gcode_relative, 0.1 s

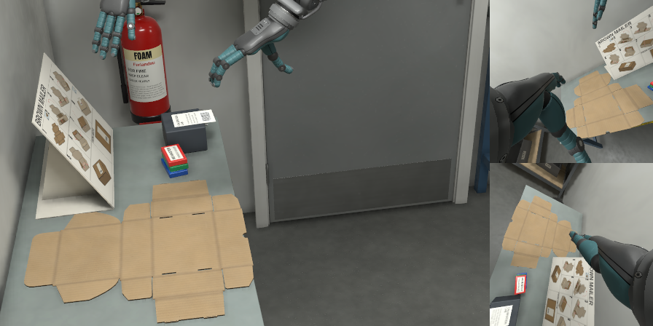R 617 -147 1250, -36 -16 -92, 93 -3 -36, 30, tips 56 104 74, 27 144 97, 4 153 102, -18 145 97. L 730 186 1205, 4 -5 -100, -60 80 -7, 96, tips 15 36 106, 21 -130 107, 4 -130 108, -13 -131 104. Base. Camera 2157 674 1897, -81 -29 -51, -31 95 -5

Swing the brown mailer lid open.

T1 G91 G1 X0.0 Y-0.1 Z-0.8 A0.0 B0.0 C0.0 S29.7
T2 G91 G1 X0.1 Y0.1 Z-1.0
